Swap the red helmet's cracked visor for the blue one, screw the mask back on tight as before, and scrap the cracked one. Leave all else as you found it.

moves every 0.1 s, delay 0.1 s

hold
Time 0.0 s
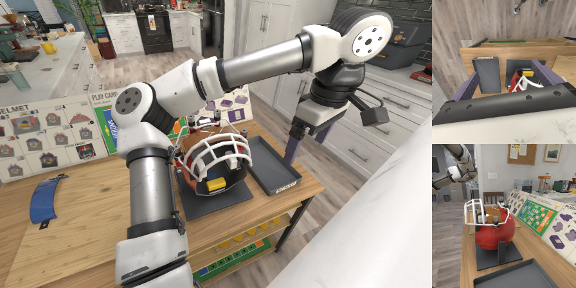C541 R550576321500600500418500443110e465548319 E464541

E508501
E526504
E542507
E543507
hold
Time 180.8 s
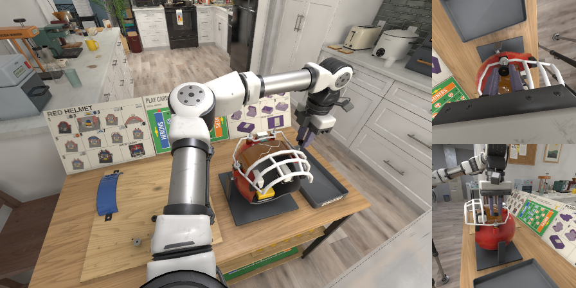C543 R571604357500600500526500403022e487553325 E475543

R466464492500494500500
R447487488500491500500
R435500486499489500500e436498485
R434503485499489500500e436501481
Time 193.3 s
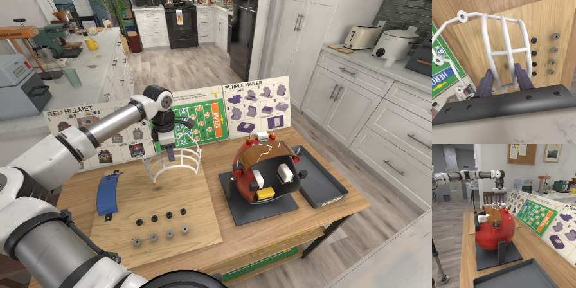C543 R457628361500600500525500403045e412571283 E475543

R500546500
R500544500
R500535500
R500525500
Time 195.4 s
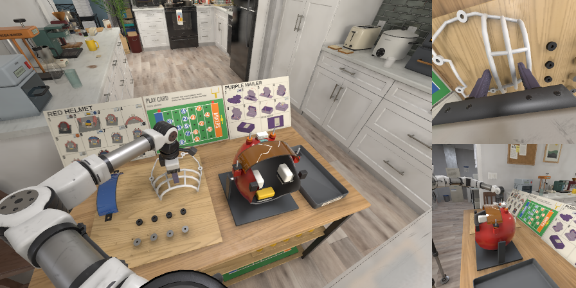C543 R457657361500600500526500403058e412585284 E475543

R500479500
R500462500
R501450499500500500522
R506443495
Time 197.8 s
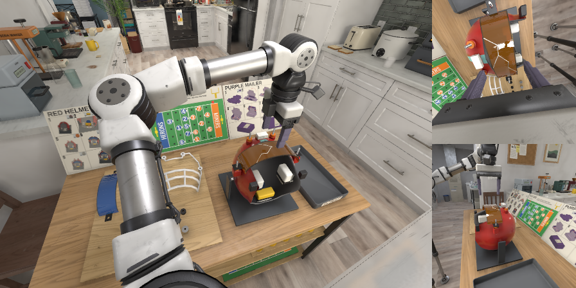C543 R542593348499600499526499403080e459546317 E475543

R501525502
R500513501
R499505500
hold
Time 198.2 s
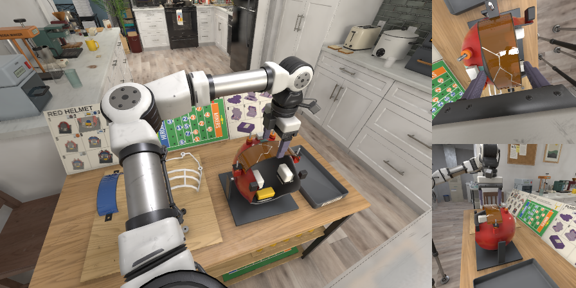C543 R544604349500600500526500404080e459551319 E475543

hold
R500503500
R500506500
R500507500
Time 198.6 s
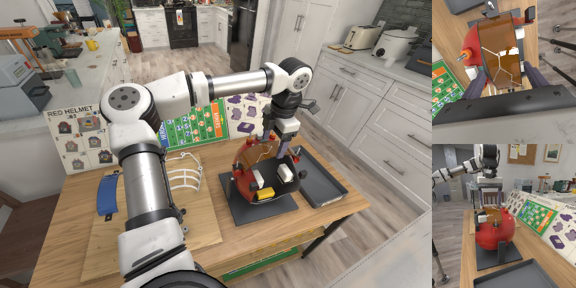C543 R543604349500600500526500404080e459551319 E475543

R500506500
R500504500
hold
hold
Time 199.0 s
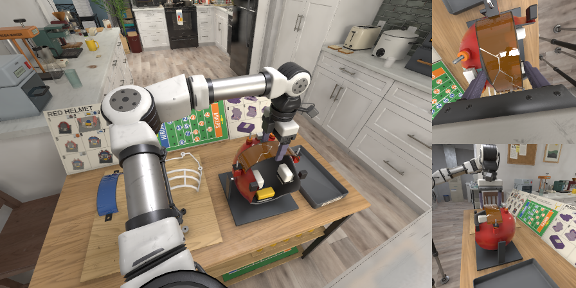C543 R543607349500600500526500404080e459552319 E475543

R500500500500500500460
R500500500500500500460
R500500500500500500460
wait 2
R500500500500500500460
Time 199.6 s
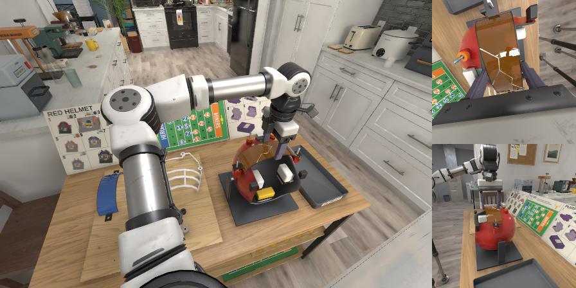C543 R543607349500600500526500404070e459552319 E475543

R500500500500500500490
R500500500500500500490
R500500500500500500490
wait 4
R500492500
R500484500
R500479499
R500478499
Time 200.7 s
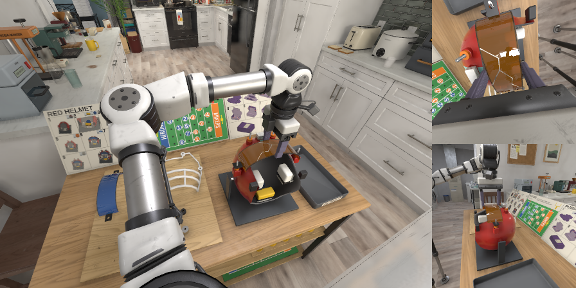C543 R543604349500600500526500404069e459551319 E475543

R500476500
R498472500
R488465501500497500500
R475462502500493500500
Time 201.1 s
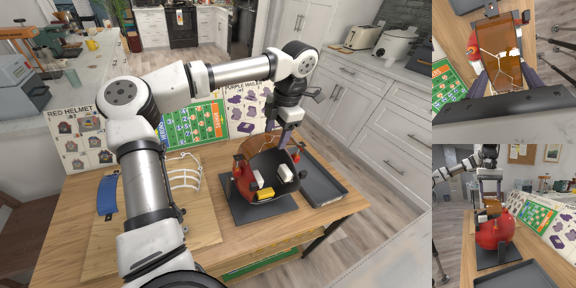C543 R543594349500600500526500404069e460546317 E475543

R456474504500487500500
R442490504500483500500
R434499505499481500500
R433500505499481500500
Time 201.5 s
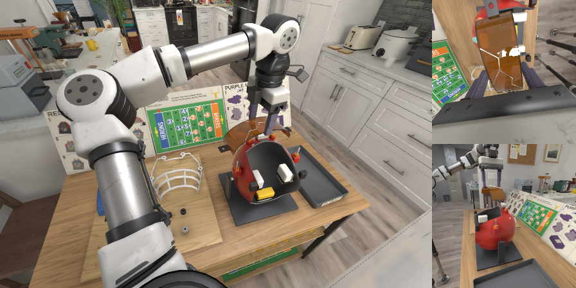C543 R527583351500600501542500409069e448542309 E475543

R434500505500481501500
R434500504500481501500
R434500505500481501500
R434501505500481500500
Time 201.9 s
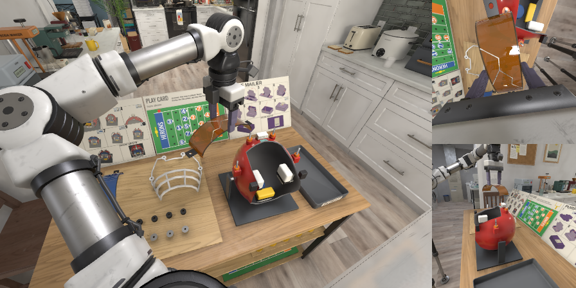C543 R499583353500600500565500424069e431542296 E475543

R435505505500481500500
R435511504500480500500
R437518504500479501500
R440525505500479501500
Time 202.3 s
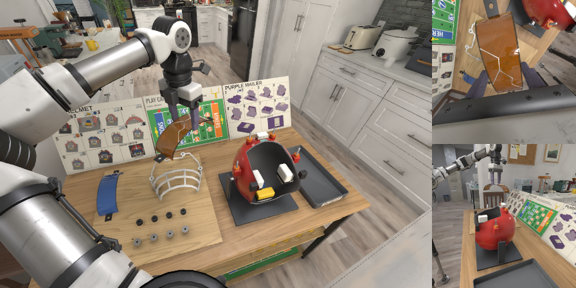C543 R472586355501600500584500445069e420545283 E475543

R444533504500479500500
R447539504500479500500
R448541504500479501500
R449542504500480501500
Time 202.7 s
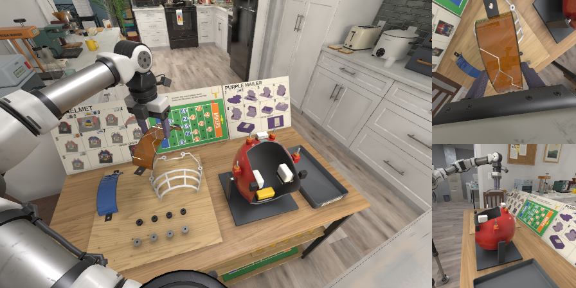C543 R449599357501600500596500473069e413551275 E475543

R450542503500480500500
R450542503500479500500
R451543503500480501500
R454545503501481501500
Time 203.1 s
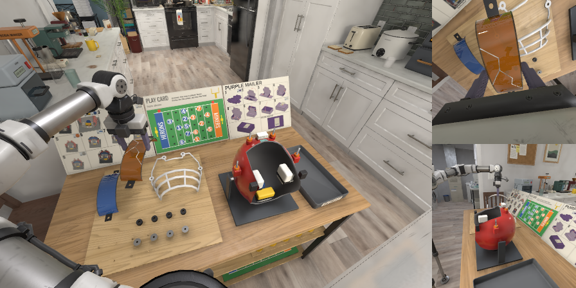C543 R428616358501600499600499502069e408559270 E475543

R465545502501486501500e494527498
R477545502500491500500
R489546502500495500500
R496546501
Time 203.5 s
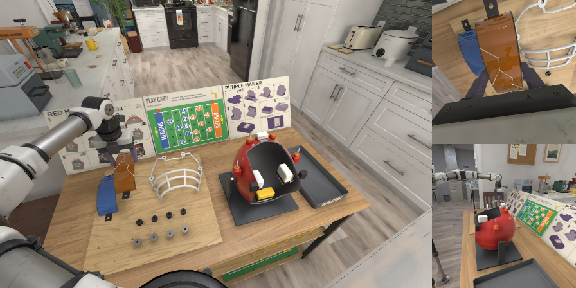C543 R413635359500600500597500523069e406570270 E475543

R499546500
R500544500
R501536500
R501525500
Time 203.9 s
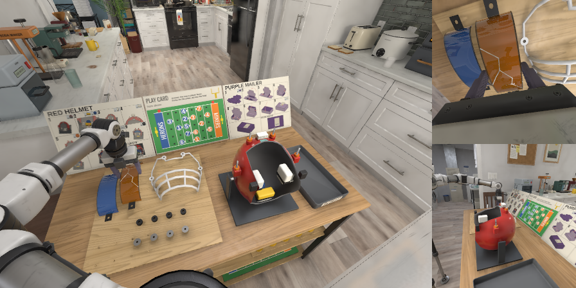C543 R411654359500600500597500525069e406580271 E475543

R500517500
R500512500
R500506500
hold
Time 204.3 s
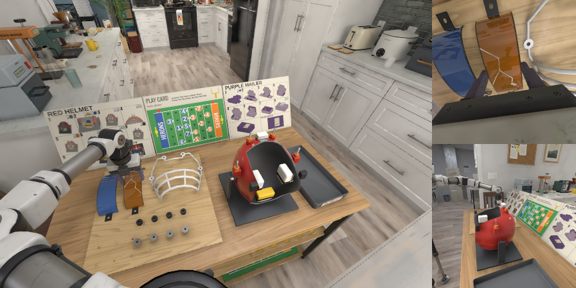C543 R412663359500600500597500525069e406584272 E475543

hold
R500500500
hold
hold
hold
R500500500500500500517
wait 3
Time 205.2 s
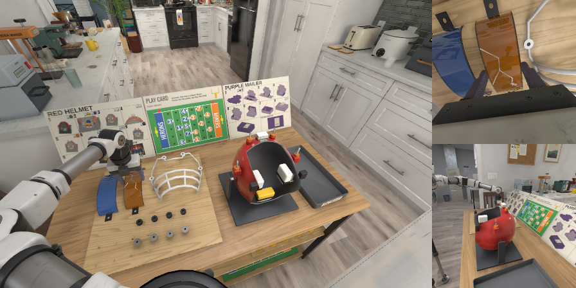C543 R412663359500600500597500525078e406584272 E475543

hold
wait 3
R500491500
R500480500
R498464500
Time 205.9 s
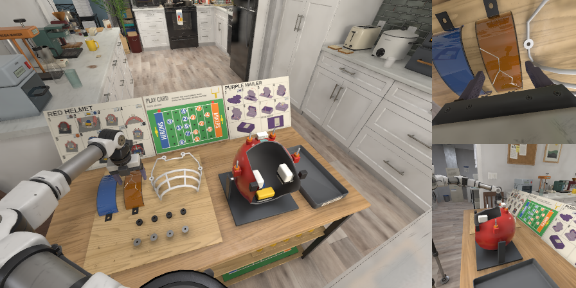C543 R412661359500600500597500525086e406583272 E475543

R492455501
R474462505
R456476508
R448490510
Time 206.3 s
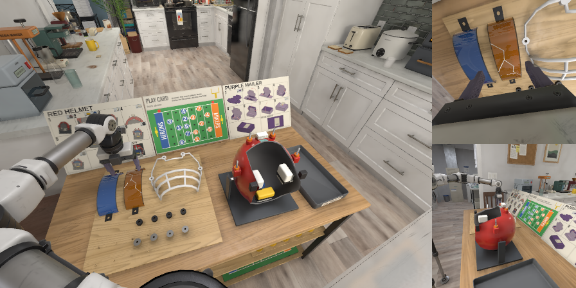C543 R407646360500600500597500525086e406576271 E475543

R450497510
R461501508
R474501505
R487501502
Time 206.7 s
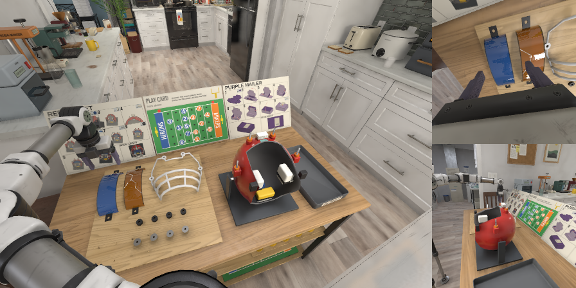C543 R387643364501600500597499525086e408576277 E475543

hold
hold
hold
R502507493
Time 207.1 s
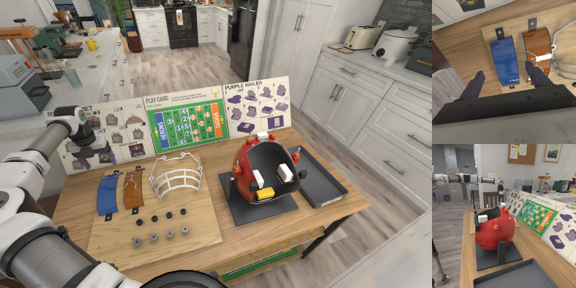C543 R384643365500600500597500525086e409577279 E475543

R504515485
R506524476
R507528473
R506529479
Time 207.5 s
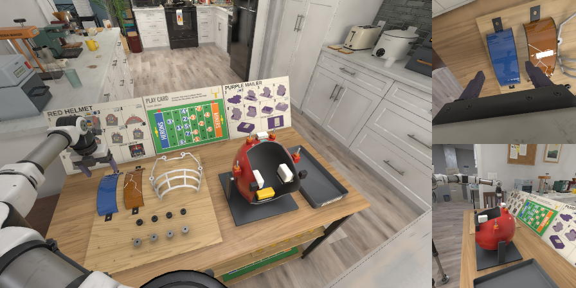C543 R386650358500600500597500525086e406579272 E475543

R504527488
R502523496
R500520499
R500512500
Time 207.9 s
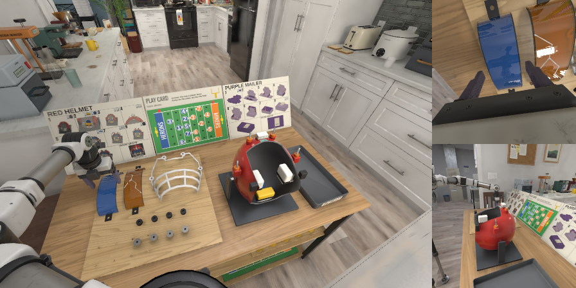C543 R387661353500600500597500525086e404583266 E475543

hold
hold
R500499500500500500460
R500500500500500500460
R500500500500500500460
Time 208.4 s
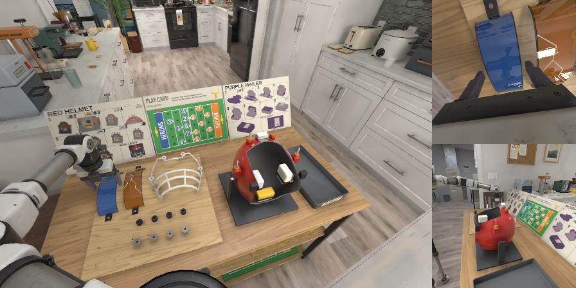C543 R387663353500600500597500525086e404585267 E475543

R500500500500500500460
R500500500500500500460
R500500500500500500490
R500500500500500500490
R500500500500500500490
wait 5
R500488500
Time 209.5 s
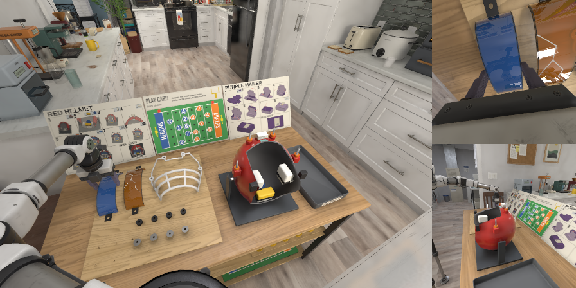C543 R387663353500600500597500525069e404585267 E475543

R500474500
R500456500
R501445500500501500500
R505438500500502500500
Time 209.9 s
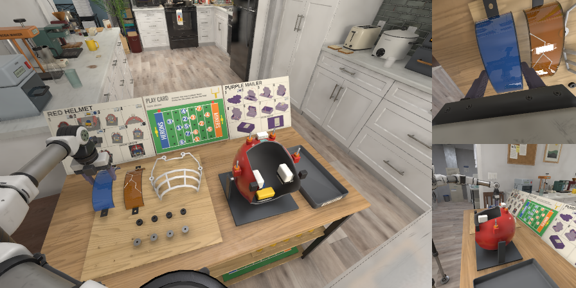C543 R387650353500600500597500525069e404580266 E475543

R513438500500504500500
R529445500500509500500
R544454499500514500500
R553461499499518499500
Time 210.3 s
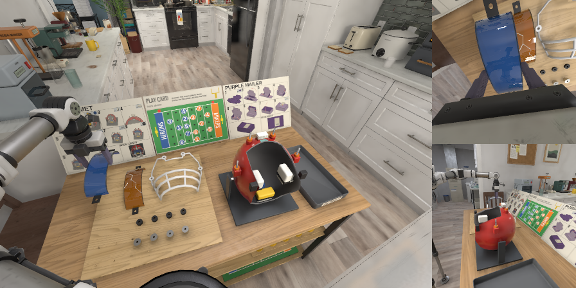C543 R396626353499600501599501516069e405567263 E475543

R556464499499519499500
R558466500500519499500e505484505
R558467499500519500500e506485507
R558467499500519500500
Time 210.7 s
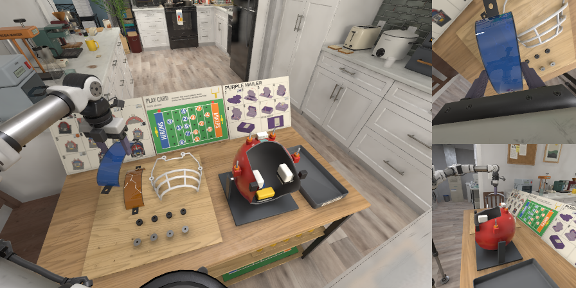C543 R419611352500600501599500489069e406558263 E475543

R559466499499519499500
R559466499499519499500
R558467499500519499500
R559469499500519500500
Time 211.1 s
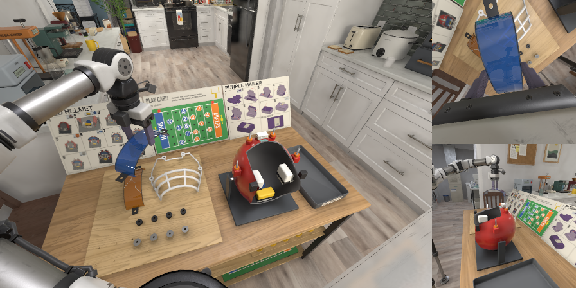C543 R443597352500600500593500462069e410551268 E475543

R561471499500519500500
R563476499500518500500
R564482499500518499500
R565488499500518499500
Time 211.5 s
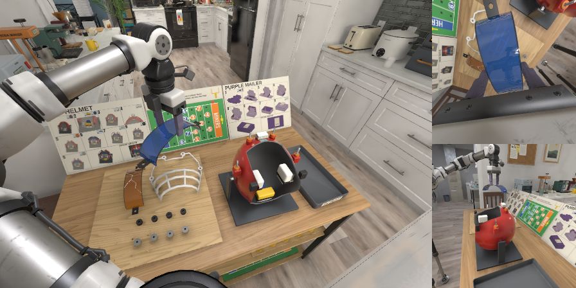C543 R468586351499600500580501439069e417544277 E475543

R566493499500517499500
R567497499500516500500
R567499499500516500500
R567500499500516500500e534503539
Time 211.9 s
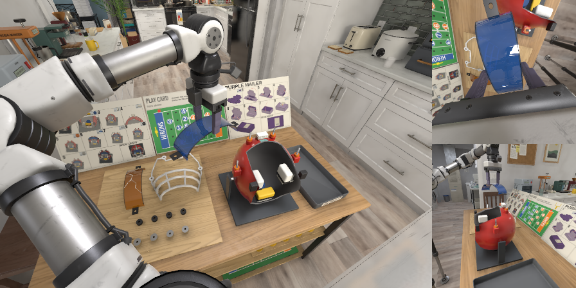C543 R496584350499600500562501422069e427541290 E475543

R567500499500516499500e537513543
R567501498500516499500e541512541
R565501498500516500500
R561503498500515500500
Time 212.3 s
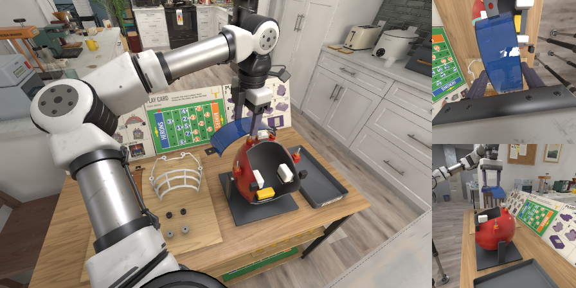C543 R523584349500600500542500409069e443544307 E475543

R554508498500513500500
R537519499500509499500
R520528500500505499500
R506529500
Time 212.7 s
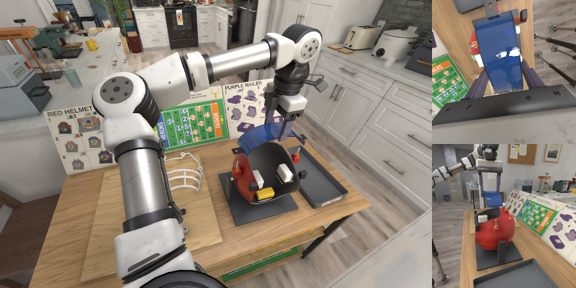C543 R542589349500600500527500404069e459545317 E475543

R502524500
R500514500
R500505500
hold
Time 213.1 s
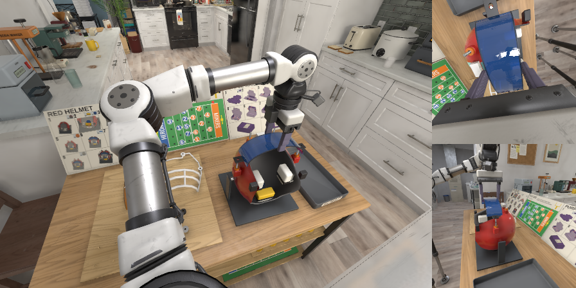C543 R544598349500600500526500404069e460549319 E475543

hold
R499501501
R499503501
R499505501
R500506500
